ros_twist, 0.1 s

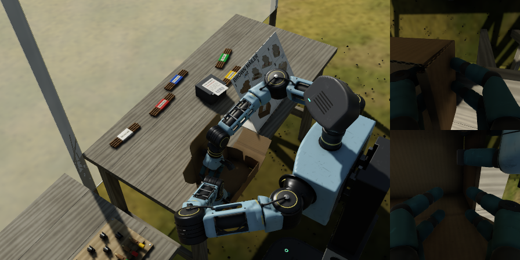R 455 72 105, 6 17 -98, 0 98 17, 30, tips 18 -23 131, 19 23 131, -19 23 131, -19 -23 131. L 381 124 29, 6 -26 -96, 3 97 -26, 4, tips 19 0 128, 19 -20 129, -19 -20 129, -19 0 128. Base. Camera -124 867 1495, 42 -52 -75, -81 -58 -6

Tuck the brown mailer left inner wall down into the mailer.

right_twist: {linear: {x: -0.002, y: 0.008, z: -0.005}, angular: {x: 0.00, y: 0.00, z: 0.00}}
right_gripper: {position: 0.030}
right_thumb: {thumb_x: 0.000, thumb_y: 0.000, thumb_z: 0.000}
right_index: {index_x: 0.000, index_y: 0.000, index_z: 0.000}
right_middle: {middle_x: 0.000, middle_y: 0.000, middle_z: 0.000}
right_ring: {ring_x: 0.000, ring_y: 0.000, ring_z: 0.000}
left_twist: {linear: {x: 0.000, y: 0.000, z: 0.000}, angular: {x: 0.00, y: 0.00, z: 0.00}}
left_gripper: {position: 0.000}
left_thumb: {thumb_x: 0.000, thumb_y: 0.000, thumb_z: 0.000}
left_index: {index_x: 0.000, index_y: 0.000, index_z: 0.000}
left_middle: {middle_x: 0.000, middle_y: 0.000, middle_z: 0.000}
left_ring: {ring_x: 0.000, ring_y: 0.014, ring_z: 0.007}
cmd_vel: {linear: {x: 0.000, y: 0.000}, angular: {z: 0.00}}
